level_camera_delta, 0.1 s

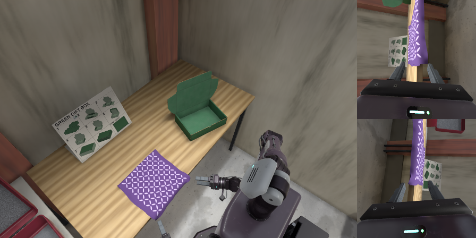R 133 1275 588, -97 17 19, -19 -98 -6, 60. L -73 1275 337, -40 19 90, 10 98 -16, 60. Base. Camera 2073, 1 77 64, 100 -1 0

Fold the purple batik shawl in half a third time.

R501510499494504503500 L500510499502500503500 B500500500
